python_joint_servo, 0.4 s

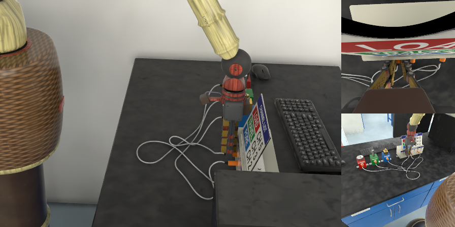R joints 7 63 5 81 0 30 -5, 704 -78 64, 0 0 -100, -2 -100 0, 18. Torso joints 403. Base. Camera 544 -1492 964, -1 87 -48, 100 2 2
arm.servo_j([0.115, 1.103, 0.091, 1.407, -0.005, 0.531, -0.092])
arm.gripper.move(0.018)
torso.move(0.403)
base.move(0.000, 0.000, 0.000)

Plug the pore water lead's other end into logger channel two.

arm.servo_j([0.115, 1.090, 0.091, 1.416, -0.004, 0.535, -0.094])
arm.gripper.move(0.025)
